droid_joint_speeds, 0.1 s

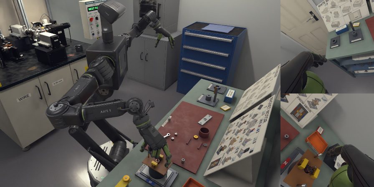R joints 119 109 -113 119 55 -74 36, 344 -547 143, -8 -15 -98, 90 -43 0, 96, tips 15 -12 123, 23 105 124, 6 106 125, -10 40 66, -21 39 59. L joints 80 82 -38 136 90 -98 52, 332 302 306, 0 0 -100, -100 0 0, 96, tips 15 12 123, 21 -106 124, 4 -106 125, -13 -107 122, -28 -104 102. Torso joints 436. Base. Camera 376 -1083 775, -13 84 -53, 99 15 -1

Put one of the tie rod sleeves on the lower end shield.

[0.00, 0.00, 0.00, 0.00, 0.00, 0.00, 0.00, 0.00, -0.006, 0.022, 0.006, -0.001, -0.011, 0.010, 0.000, -0.015, 0.000, 0.000, 0.000, 0.000, 0.000, 0.000, 0.000, 0.00, 0.00, 0.00, 0.00, 0.00, 0.00, 0.00, 0.00, 0.000, 0.000, 0.000, 0.000, 0.000, 0.000, 0.000, 0.000, 0.000, 0.000, 0.000, 0.000, 0.000, 0.000, 0.000, 0.000, 0.000, 0.000, 0.00]
